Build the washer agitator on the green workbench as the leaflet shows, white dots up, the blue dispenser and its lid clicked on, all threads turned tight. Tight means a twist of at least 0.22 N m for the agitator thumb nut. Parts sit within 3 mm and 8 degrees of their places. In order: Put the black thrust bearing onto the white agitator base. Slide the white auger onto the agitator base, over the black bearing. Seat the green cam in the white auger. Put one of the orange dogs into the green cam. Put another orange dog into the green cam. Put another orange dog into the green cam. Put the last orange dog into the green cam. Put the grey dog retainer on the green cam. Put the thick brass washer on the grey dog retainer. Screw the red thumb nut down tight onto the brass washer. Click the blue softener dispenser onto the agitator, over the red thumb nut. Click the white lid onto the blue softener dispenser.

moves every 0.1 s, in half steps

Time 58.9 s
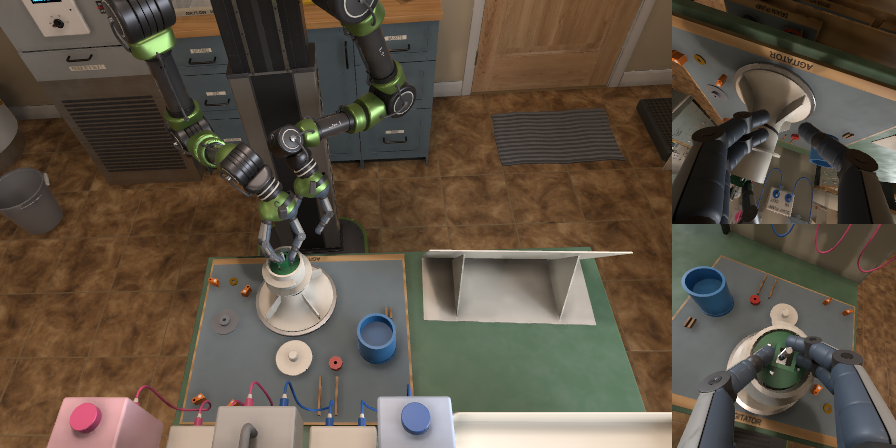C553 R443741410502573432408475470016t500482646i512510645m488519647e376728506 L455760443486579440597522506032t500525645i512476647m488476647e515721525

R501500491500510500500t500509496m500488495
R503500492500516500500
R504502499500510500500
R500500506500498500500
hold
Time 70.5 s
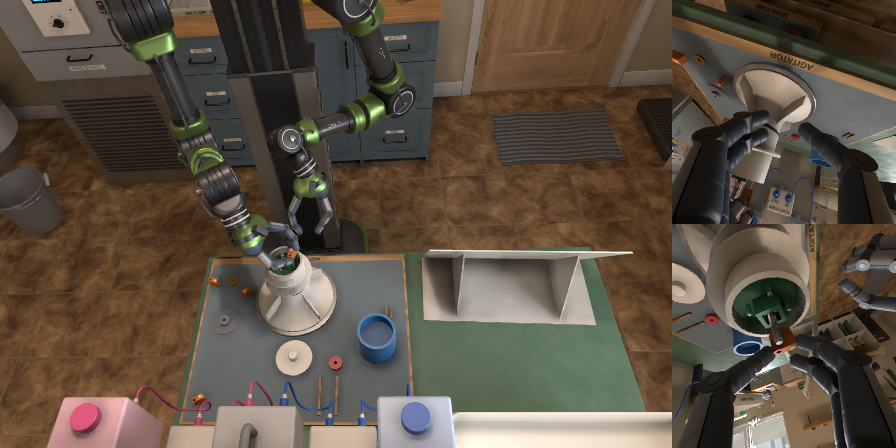C553 R448736408562578505521478595018t500482645i512520647m488513645e383727492 L455760443486579440597522506032t500525645i512476647m488476647e515721525

hold
hold
R499510503
R497522503
R497530503
R497528503
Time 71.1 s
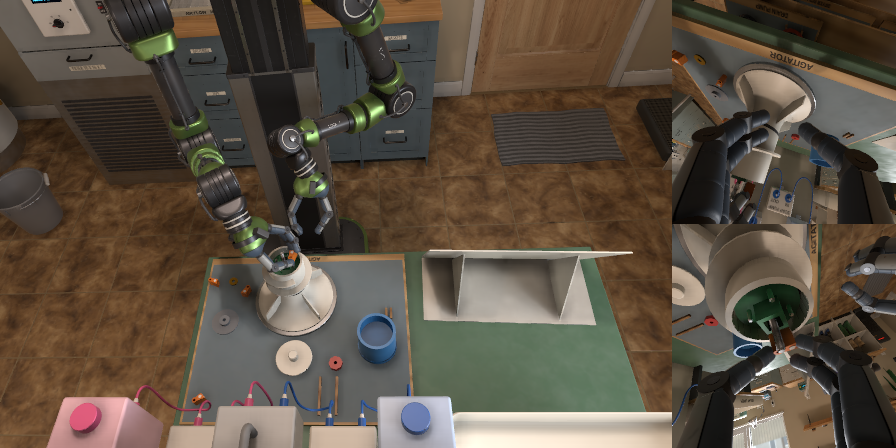C553 R448739408562578505521478595018t500482645i512520647m488513645e383727493 L455760443486579440597522506032t500525645i512476647m488476647e515721525

R499518503
hold
hold
hold
hold
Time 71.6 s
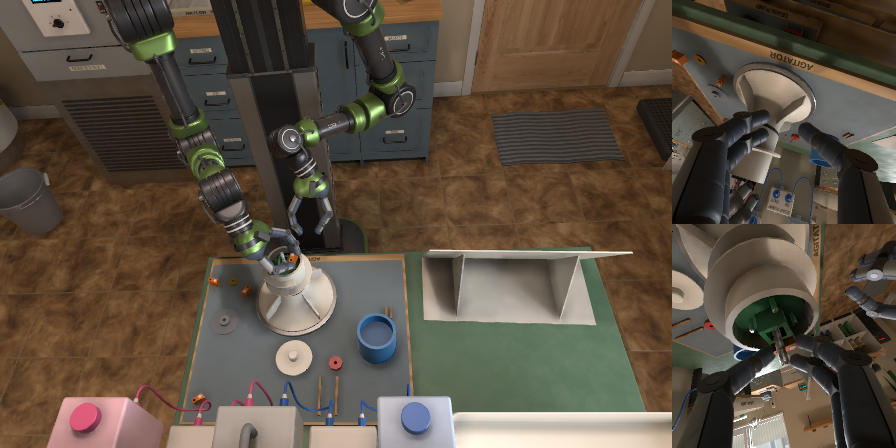C553 R448741408562578505521478595018t500482645i512520647m488513645e382727494 L455760443486579440597522506032t500525645i512476647m488476647e515721525

Rt500502500i500496499
Rt500500501i500499500
Rt500499500i500502500m500502500
Rt500498499i500503500m500503500
Rt500496499i500504500m500505500
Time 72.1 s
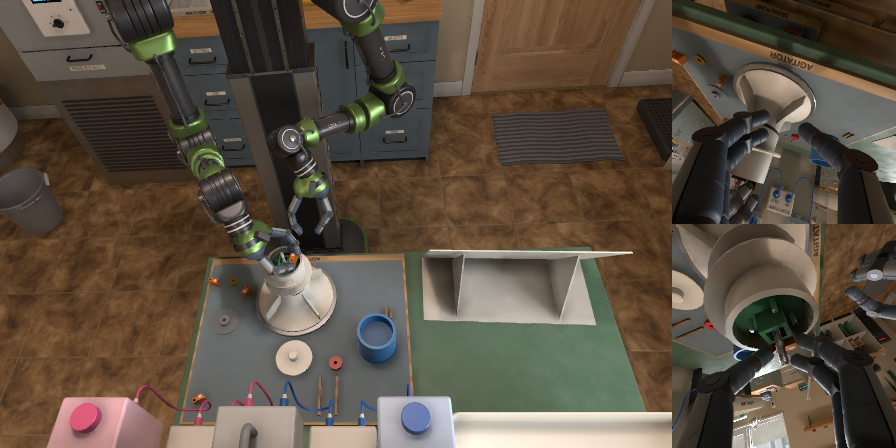C553 R448741408562578505521478595021t500480645i512522647m488514645e382727494 L455760443486579440597522506032t500525645i512476647m488476647e515721525

hold
Rt500497500i500501500m500506501
Ri500499500m500505501
R499490503m500505501
R499474503
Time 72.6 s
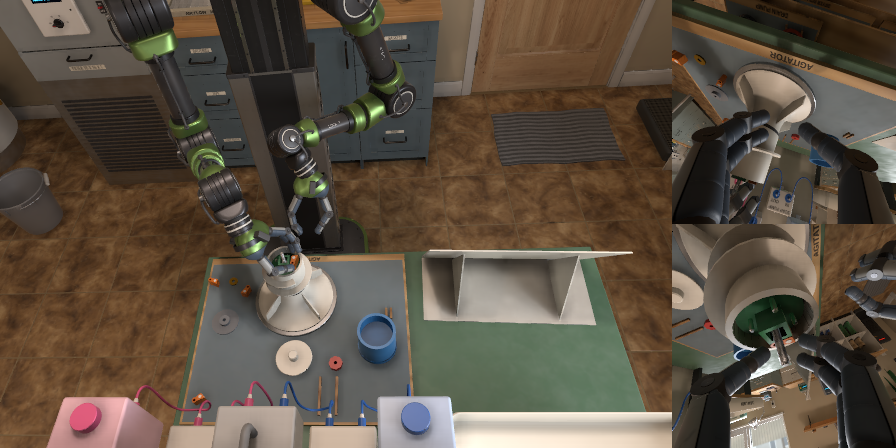C553 R448741408562578505521478595029t500476645i512524647m488522646e382727494 L455760443486579440597522506032t500525645i512476647m488476647e515721525

R499456503
R499442503
R499446503
R499462503
hold
